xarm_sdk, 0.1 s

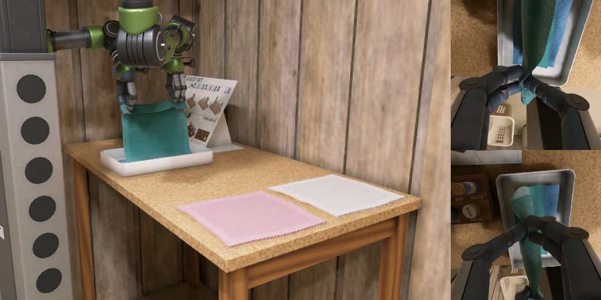R 431 69 1012, 5 -3 -100, -17 -98 2, 0, tips 0 -8 143, 12 8 145, -12 9 145. L 264 98 992, 6 0 -100, -17 -98 -1, 0, tips 0 5 140, 12 -11 145, -12 -11 145. Base. Camera -479 -1083 1167, 69 69 -22, 71 -71 1
right.set_servo_cartesian([430.7, 69.4, 1012.1, 178.9, -3.2, -9.8])
right.set_gripper_position(0)
right.move_thumb(0.0, -8.2, 143.0)
right.move_index(11.5, 8.3, 145.1)
right.move_middle(-11.5, 9.5, 145.2)
left.set_servo_cartesian([263.7, 97.9, 991.7, -179.4, -3.6, -10.0])
left.set_gripper_position(0)
left.move_thumb(0.0, 4.7, 140.4)
left.move_index(11.5, -11.4, 145.0)
left.move_middle(-11.5, -10.7, 145.1)
base.move(0.0, 0.0, 0.0)

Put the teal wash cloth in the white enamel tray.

right.set_servo_cartesian([434.5, 86.9, 989.5, 179.1, -3.2, -9.5])
right.move_thumb(0.0, 1.9, 138.0)
right.move_index(11.5, 0.4, 142.0)
right.move_middle(-11.5, -0.2, 141.3)
left.set_servo_cartesian([267.5, 115.5, 968.3, -179.2, -3.7, -9.9])
left.move_thumb(0.0, -9.2, 133.1)
left.move_index(11.5, 4.4, 137.8)
left.move_middle(-11.5, 5.5, 137.2)
base.move(0.1, -0.1, 0.0)
